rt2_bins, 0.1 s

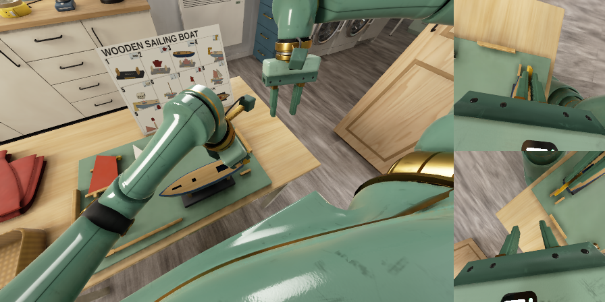R 376 -299 206, -32 5 -95, 38 92 -8, 41. L 342 -161 136, 0 -48 -88, -100 0 0, 7. Base. Camera 167 -31 488, 48 -23 -84, -44 -90 0

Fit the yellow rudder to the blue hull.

0 128 128 128 128 128 128 159 129 129 126 128 128 128 255 128 128 128
